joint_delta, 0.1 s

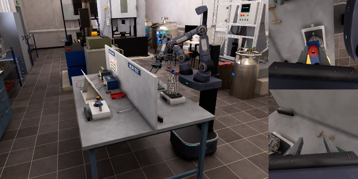R joints 60 32 60 132 16 -10 105, 470 -158 249, 67 47 -57, 57 -82 0, 59. L joints -77 32 -54 102 8 67 97, 371 25 333, 1 0 -100, -97 25 -1, 28. Torso joints 577. Base. Camera 1308 1755 848, -29 -89 -36, -95 32 -4

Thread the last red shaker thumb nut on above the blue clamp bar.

L504505503507504489498472 B500500500
